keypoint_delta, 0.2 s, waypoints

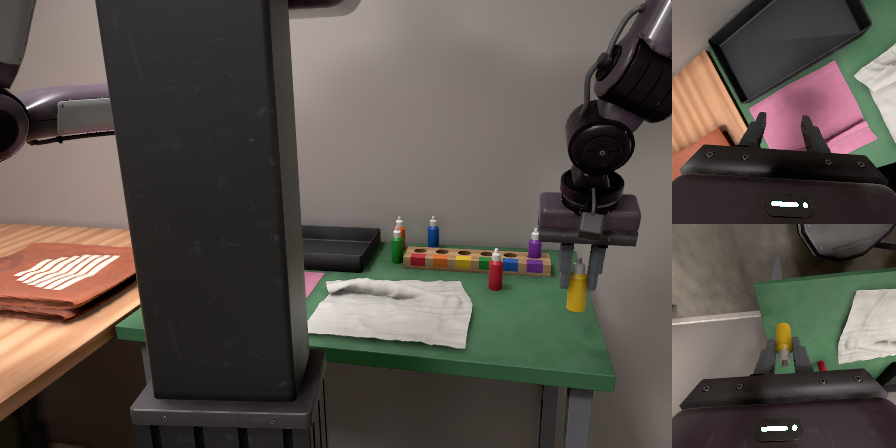R 309 305 721, 8 95 30, -96 -1 28, 22. L -181 271 1030, 3 94 34, 63 24 -73, 50. Base. Camera 416, -1 29 96, 100 4 0

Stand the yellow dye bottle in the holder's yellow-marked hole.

R479470589495500504509500500 L500500500501500500501500500 B500500500
